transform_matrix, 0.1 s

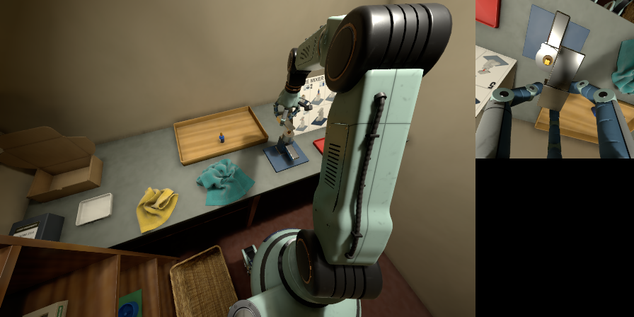R 507 -185 1038, 0 -1 -100, 12 99 -1, 43, tips 0 -28 146, 25 15 146, -27 15 146. Base. Head -18 56. Camera 37 188 1544, 53 -17 -83, -31 -95 0
matrix: -0.993 0.120 0.002 0.507 0.120 0.993 -0.006 -0.185 -0.003 -0.006 -1.000 1.038; gripper: 0.043; thumb: 0.000 -0.028 0.146; index: 0.025 0.015 0.146; middle: -0.027 0.015 0.146
base: 0.000 0.000 0.000
head: -0.312 0.979

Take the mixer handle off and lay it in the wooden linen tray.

matrix: -0.993 0.120 0.003 0.551 0.120 0.993 -0.004 -0.153 -0.004 -0.003 -1.000 1.041; gripper: 0.028; thumb: 0.000 0.002 0.130; index: -0.011 -0.007 0.121; middle: 0.010 -0.006 0.121
